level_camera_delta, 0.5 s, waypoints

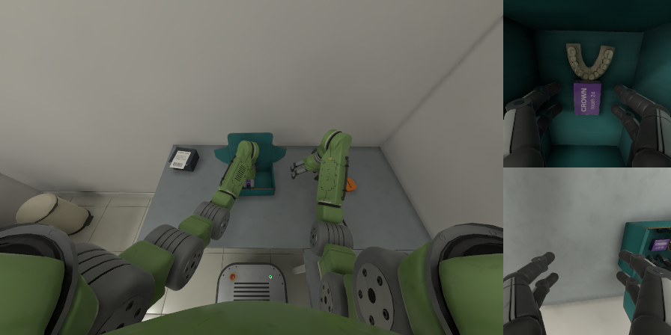R 246 661 421, -14 98 13, -99 -14 -3, 95, tips 18 -56 146, 18 55 146, -18 55 146, -18 -55 146. L -16 780 449, 0 100 0, -2 0 100, 79, tips 19 47 147, 18 -48 147, -18 -47 147, -18 48 147. Base. Head 0 55. Camera 799, 0 82 57, 100 0 0

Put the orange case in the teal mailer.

R613532508494493493501t500501500i500499500m500500500r500500500 L489406498500491498501t500500500i500500500m500500500r500500500
